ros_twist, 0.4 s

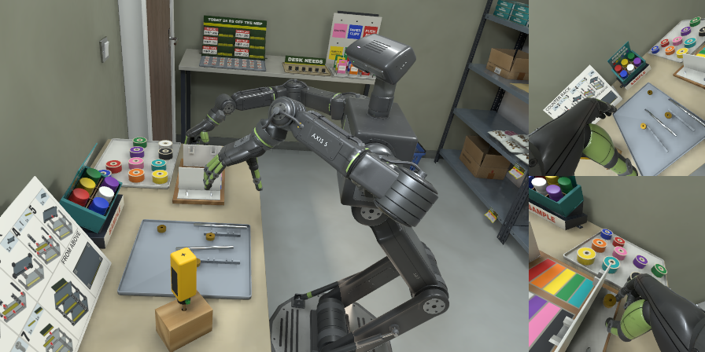R 609 -235 893, -5 25 -97, 99 16 0, 19, tips 15 24 124, 15 74 126, 6 43 74, -10 41 64, -21 39 60. L 394 326 1129, 0 0 -100, -100 0 0, 96, tips 15 12 123, 21 -106 124, 4 -106 125, -13 -107 122, -28 -104 102. Base. Camera 303 1178 1652, 2 -87 -50, -99 -8 9

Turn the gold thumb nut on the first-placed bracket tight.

right_twist: {linear: {x: 0.053, y: 0.053, z: 0.000}, angular: {x: 0.00, y: 0.00, z: 0.00}}
right_gripper: {position: 0.017}
right_thumb: {thumb_x: 0.000, thumb_y: 0.000, thumb_z: 0.000}
right_index: {index_x: 0.000, index_y: 0.007, index_z: 0.002}
right_middle: {middle_x: 0.000, middle_y: 0.000, middle_z: 0.000}
right_ring: {ring_x: 0.000, ring_y: -0.003, ring_z: 0.002}
right_little: {little_x: 0.000, little_y: 0.000, little_z: 0.000}
left_twist: {linear: {x: -0.001, y: -0.003, z: 0.001}, angular: {x: 0.00, y: 0.00, z: 0.00}}
left_gripper: {position: 0.096}
left_thumb: {thumb_x: 0.000, thumb_y: 0.000, thumb_z: 0.000}
left_index: {index_x: 0.000, index_y: 0.000, index_z: 0.000}
left_middle: {middle_x: 0.000, middle_y: 0.000, middle_z: 0.000}
left_ring: {ring_x: 0.000, ring_y: 0.000, ring_z: 0.000}
left_little: {little_x: 0.000, little_y: 0.000, little_z: 0.000}
cmd_vel: {linear: {x: -0.001, y: -0.001}, angular: {z: -0.004}}
